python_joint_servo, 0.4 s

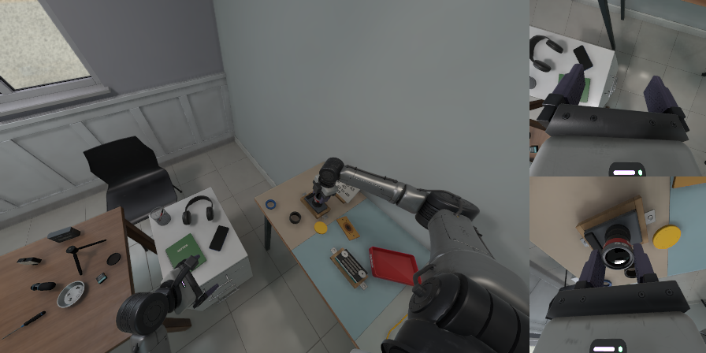R joints -4 66 -8 100 64 -83 123, 380 -532 100, 0 0 -100, -94 35 0, 46. L joints 11 2 -19 116 43 -97 122, 427 17 163, 13 -68 -72, -98 0 -18, 94. Torso joints 555. Base. Camera 217 -51 769, 48 -42 -77, -66 -75 0
right.servo_j([-0.068, 1.159, -0.144, 1.751, 1.124, -1.445, 2.151])
right.gripper.move(0.046)
left.servo_j([0.199, 0.040, -0.334, 2.027, 0.749, -1.688, 2.134])
left.gripper.move(0.094)
torso.move(0.555)
base.move(0.000, 0.000, 0.000)

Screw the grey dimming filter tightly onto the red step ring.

right.servo_j([-0.088, 1.041, -0.012, 1.748, 1.033, -1.561, 2.969])
right.gripper.move(0.061)
